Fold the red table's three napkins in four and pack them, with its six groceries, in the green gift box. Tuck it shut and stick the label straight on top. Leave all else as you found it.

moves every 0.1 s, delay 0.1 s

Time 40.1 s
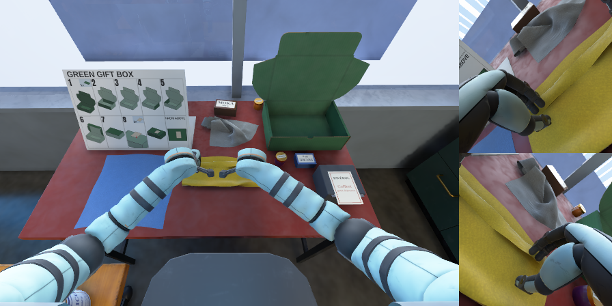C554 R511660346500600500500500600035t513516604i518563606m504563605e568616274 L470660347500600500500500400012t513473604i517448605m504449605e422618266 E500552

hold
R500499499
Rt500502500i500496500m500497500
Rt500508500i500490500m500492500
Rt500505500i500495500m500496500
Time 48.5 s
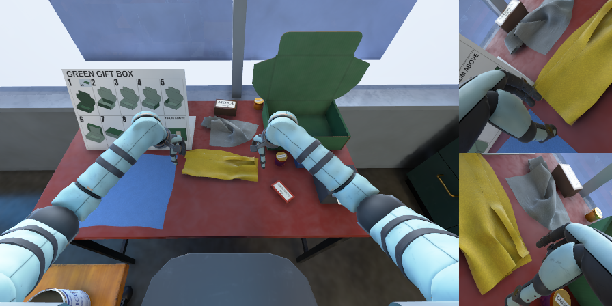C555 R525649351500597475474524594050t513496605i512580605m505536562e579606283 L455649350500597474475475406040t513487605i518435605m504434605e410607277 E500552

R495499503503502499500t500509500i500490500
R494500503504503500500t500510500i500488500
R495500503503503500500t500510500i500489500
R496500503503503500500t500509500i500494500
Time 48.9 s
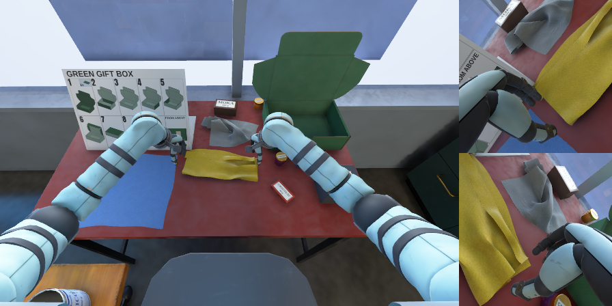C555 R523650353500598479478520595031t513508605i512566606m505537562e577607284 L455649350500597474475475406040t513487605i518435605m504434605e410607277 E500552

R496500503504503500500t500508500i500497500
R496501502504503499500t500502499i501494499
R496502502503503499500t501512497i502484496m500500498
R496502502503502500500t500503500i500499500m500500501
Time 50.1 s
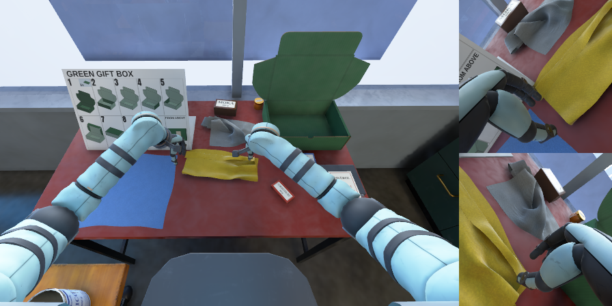C555 R518653357500600493491507599015t513520605i513558605m505537562e571609283 L455649350500597474475475406040t513487605i518435605m504434605e410607277 E500552

R498503501502503500500
R498504501502502500500
R499504501503502500500e498498502
R499504501503503500500
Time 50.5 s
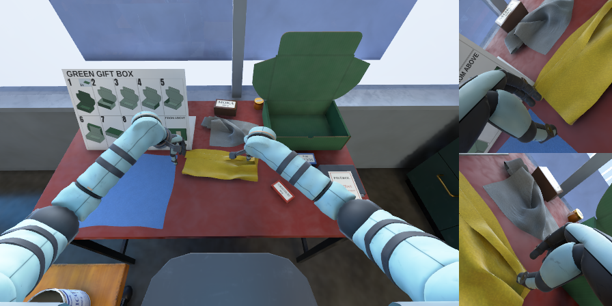C555 R517656358500600497495503600015t513520605i513559605m505537562e569610282 L455649350500597474475475406040t513487605i518435605m504434605e410607277 E500552

R499504500502503500500
R499504500501502500500
R500501500501501500500
hold
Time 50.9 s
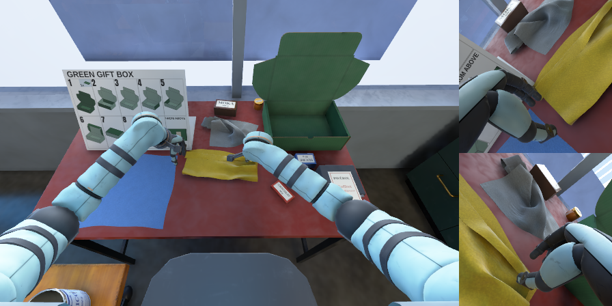C554 R516659359500600500499500600015t513520605i513559605m505537562e568610282 L455649351500597474475475406040t513487605i518435605m504434605e410607277 E500552

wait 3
R500499499
hold
hold
R500500499
R501502499
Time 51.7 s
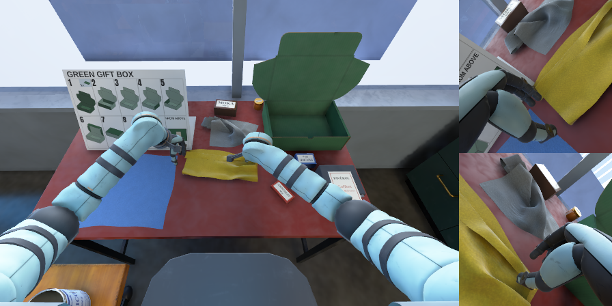C554 R516659359500600500499500600015t513520605i513559605m505537562e568610282 L455649351500597474475475406040t513487605i518435605m504434605e410607277 E500552

R501504499
R500505499
R500505499
R501505499
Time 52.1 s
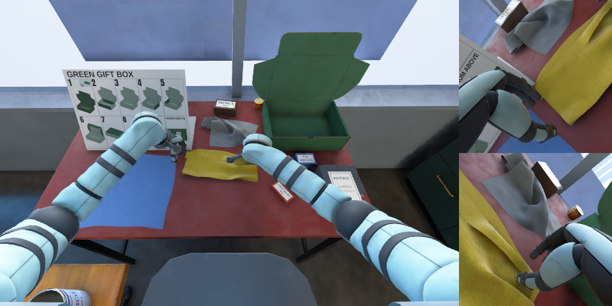C554 R516661359500600500499500600015t513520605i513559605m505537562e568610282 L455649351500597474475475406040t513487605i518435605m504434605e410607277 E500552

R501505499
R500503499
hold
hold
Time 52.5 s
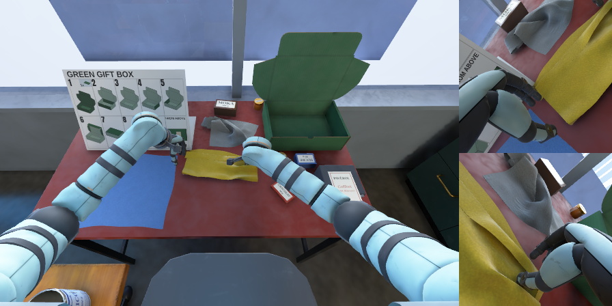C554 R516664359500600500499500600015t513520605i513559605m505537562e567611282 L455649351500597474475475406040t513487605i518435605m504434605e410607277 E500552

hold
Rt500507500i500495500
hold
Rt500507500i500494500
Rt500506500i500494500
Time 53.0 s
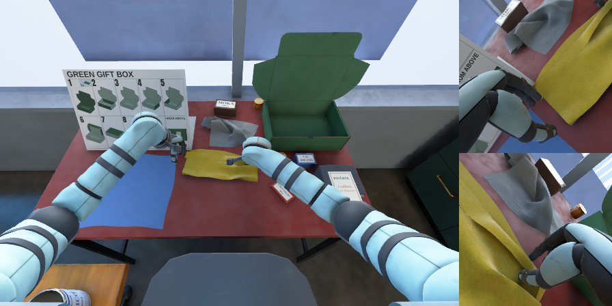C554 R516664359500600500499500600008t513525605i513555606m505537562e567611282 L455649351500597474475475406040t513487605i518435605m504434605e410607277 E500552

Rt499506500i500494500
Rt500506500i501494500
Rt500506500i501494500
Rt500506500i501494500
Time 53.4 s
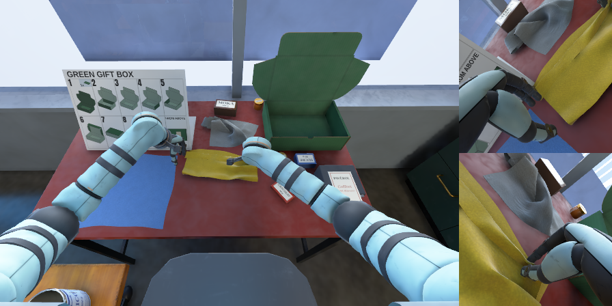C554 R516664359500600500499500600000t513532605i513549606m505537562e567611282 L455649351500597474475475406040t513487605i518435605m504434605e410607277 E500552

Rt500507499i501494499
Rt500508499i501493498
Ri501492498
Rt500507498
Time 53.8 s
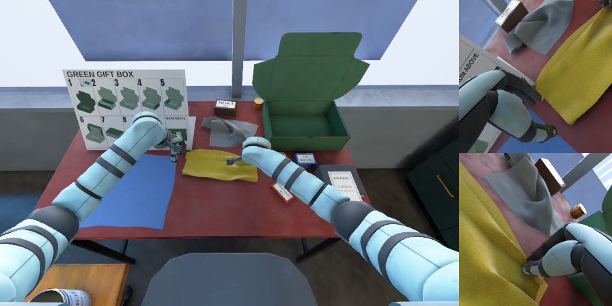C554 R516664359500600500499500600000t513534606i514547606m505537562e567611282 L455649351500597474475475406040t513487605i518435605m504434605e410607277 E500552

Rt501512496i502487496m500500498
Rt501517494i503483493m500500497
Ri503483494
Rm500500497
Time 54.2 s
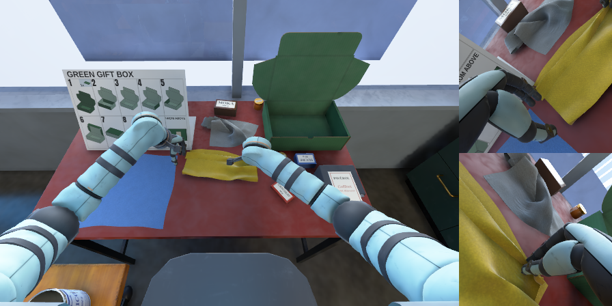C554 R516664359500600500499500600000t513534606i513546606m505537560e567611282 L455649351500597474475475406040t513487605i518435605m504434605e410607277 E500552

Rm500500497
hold
Rm500500497
R501497499
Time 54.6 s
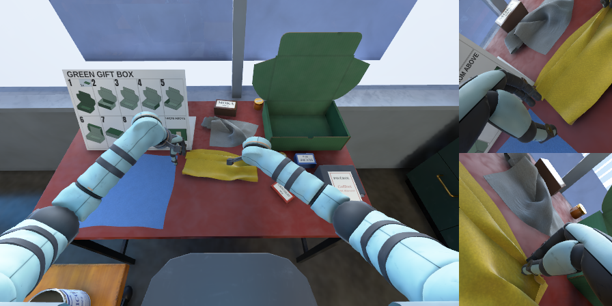C554 R516664359500600500499500600000t513534606i514546606m505537557e567611282 L455649351500597474475475406040t513487605i518435605m504434605e410607277 E500552

R501493498m500500498
R501489497m500500498
R501485496m500500498
R501483496m500501498
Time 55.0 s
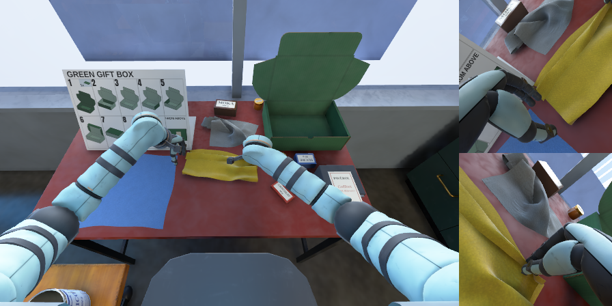C554 R516661359500600500499500600000t513534606i514546606m505537555e568611281 L455649350500597474475475406040t513487605i518435605m504434605e410607277 E500552

R500484495
R500486494498499500500
R501487493496497500500
R501488492494496500500
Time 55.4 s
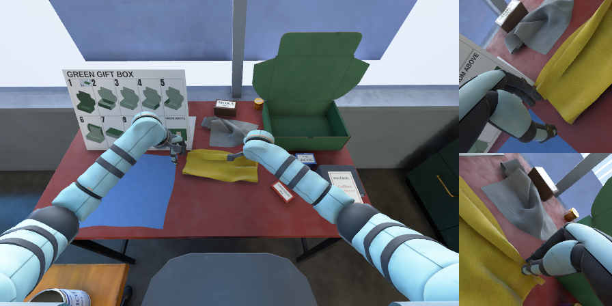C554 R516654357500600498498502600000t513534606i514546606m505538553e569611281 L455649351500597474475475406040t513487605i518435605m504434605e410607277 E500552

R502489490494496500500
R502489489494496501500e506498503
R502489488494496501500
R502490486494496500500
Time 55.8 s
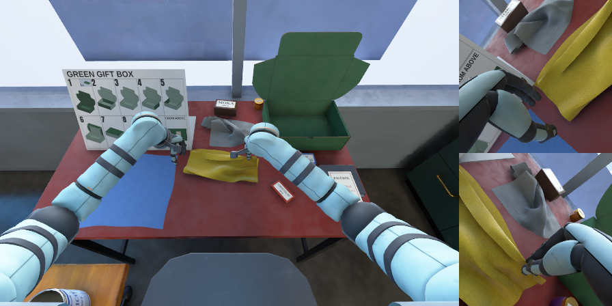C555 R517650352500599489492511599000t513534606i514546606m505538553e571610281 L455649350500597474475475407040t513487605i518435605m504434605e410607277 E500552

R502491485493496500500
R502492484493496501500
R502492483494496501500
R501494484495497500500
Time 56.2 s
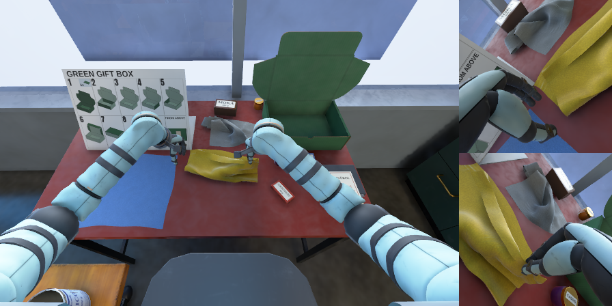C555 R517646345500598480485520597000t513534606i514546606m505538553e573611280 L455649350500597474475475406040t513487605i518435605m504434605e410607277 E500552

R501496487495497500500
R501497491
hold
hold
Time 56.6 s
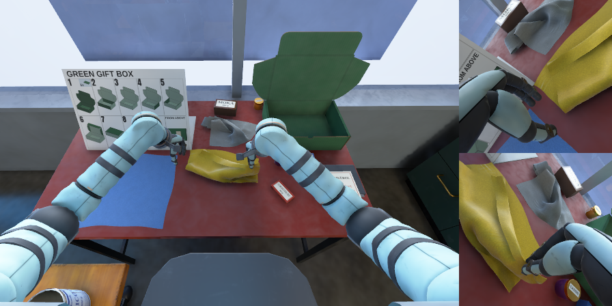C555 R518645341500597475482525595000t513534606i514546606m505538553e574612279 L455649350500597474475475406040t513487605i518435605m504434605e410607277 E500552

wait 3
Lt500503500i500496500m500504499
Lt500510501i498489501m500515491
Lt500518500i496483500m501526476
Lt500520499i495483499m501525463
